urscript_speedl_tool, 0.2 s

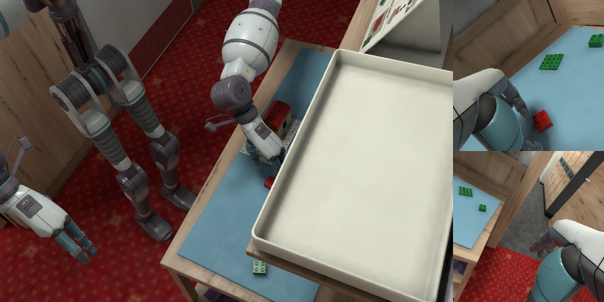R -463 847 413, 1 100 0, 79 -1 -61, 119, tips 21 -14 152, 30 130 154, 6 130 155. L -4 1027 686, 1 100 -1, -78 1 62, 27, tips 22 -25 153, 22 -91 155, 9 -54 93. Base. Camera 1096, -10 80 59, 99 12 0

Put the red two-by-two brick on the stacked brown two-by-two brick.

speedl(in_tool([0.000, 0.000, 0.000, 0.00, 0.00, 0.00]), a=5) # right
rq_move(0) # right
set_thumb([0.000, 0.000, 0.000]) # right
set_index([0.000, 0.000, 0.000]) # right
set_middle([0.000, 0.000, 0.000]) # right
speedl(in_tool([0.045, -0.066, 0.040, 0.04, -0.01, -0.04]), a=5) # left
rq_move(196) # left
set_thumb([0.000, 0.000, 0.000]) # left
set_index([0.000, 0.000, 0.000]) # left
set_middle([0.000, 0.000, 0.000]) # left
set_base([0.000, 0.000, 0.00])
